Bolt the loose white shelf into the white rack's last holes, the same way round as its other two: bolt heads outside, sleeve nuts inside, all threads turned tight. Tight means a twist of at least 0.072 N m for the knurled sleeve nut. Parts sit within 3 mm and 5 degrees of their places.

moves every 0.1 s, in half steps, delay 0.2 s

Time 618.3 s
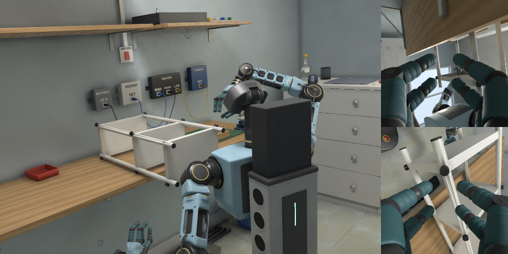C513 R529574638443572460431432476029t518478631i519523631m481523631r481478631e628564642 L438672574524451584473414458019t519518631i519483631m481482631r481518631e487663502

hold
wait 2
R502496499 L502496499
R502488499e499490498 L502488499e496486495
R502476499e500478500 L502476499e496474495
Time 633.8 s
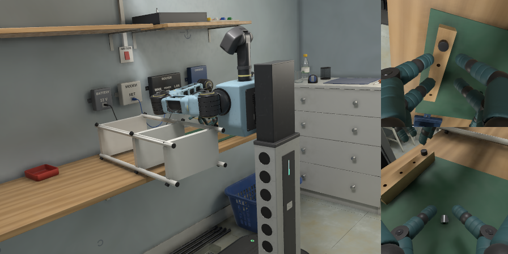C513 R514612767477541412403500526112t518408615i519592615m481518631r481482631e584559774 L517607723504600507415500553025t519521631i519479631m481479631r481521631e461563666

R502526496 L503526497
R503536497501504502500 L503536497
R502540496 L503540497
R502540496500504500500 L503538497
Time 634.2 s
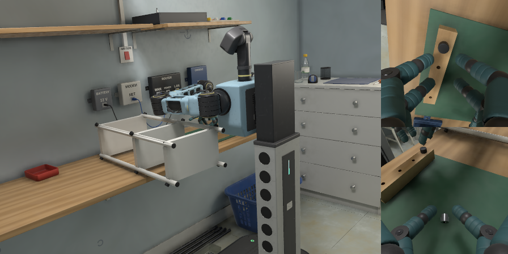C513 R514615767476541412404500527112t518408615i519592615m481518631r481482631e584560774 L517610723504600507415500553025t519521631i519479631m481479631r481521631e461564665

R500534497500502500500 L502532496
R500528497 L500526497
R500520497 L500522497
R500516497 L500516497
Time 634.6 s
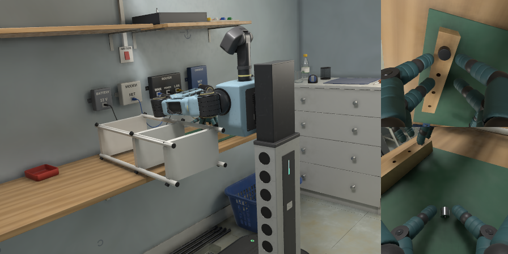C513 R514621767474541412404500528112t518408615i519592615m481518631r481482631e583563774 L518616723504600507415500553025t519521631i519479631m481479631r481521631e461567665

L500510497
hold
hold
hold
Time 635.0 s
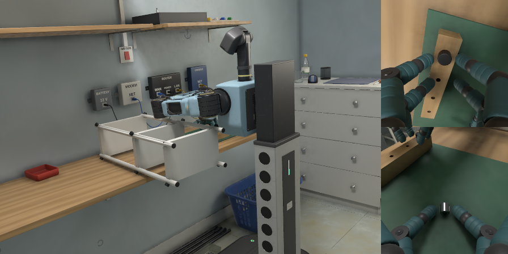C513 R514623767474541413404500528112t518408615i519592615m481518631r481482631e582565773 L518618723504600507415500553025t519521631i519479631m481479631r481521631e461568665

Lt500494500i500505500m500505500r500494500
hold
Rr500501501 Lt500494500i500505500m500505500r500494500
Lt500495500i500505500m500505500r500495500
Rr500501501 Lt500496498i500504498m500504498r500495498
